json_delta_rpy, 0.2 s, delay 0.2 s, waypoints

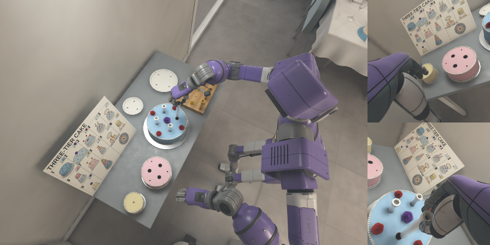R 526 -81 988, 1 0 -100, 91 42 1, 15, tips 16 31 124, 24 61 125, 6 61 125, -10 43 56. L 372 341 982, 0 0 -100, -100 0 0, 96, tips 15 12 123, 21 -106 124, 4 -106 125, -13 -107 122. Base. Camera 464 466 1901, 1 -44 -90, -98 -20 8

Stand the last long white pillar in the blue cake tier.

{"right": {"position": {"x": -1.3, "y": 2.9, "z": -19.3}, "rotation": {"roll": 0.1, "pitch": 0.4, "yaw": -0.7}, "grip": 0.01, "thumb": {"thumb_x": 2.3, "thumb_y": 19.1, "thumb_z": -6.1}, "index": {"index_x": -2.3, "index_y": -10.9, "index_z": -4.1}, "middle": {"middle_x": 0.3, "middle_y": -7.8, "middle_z": -2.9}, "ring": {"ring_x": 0.0, "ring_y": 0.0, "ring_z": -0.1}}, "left": {"position": {"x": -0.2, "y": -0.1, "z": -1.0}}, "base": {"forward": 0.0, "left": -0.4, "turn_left": 0.0}}
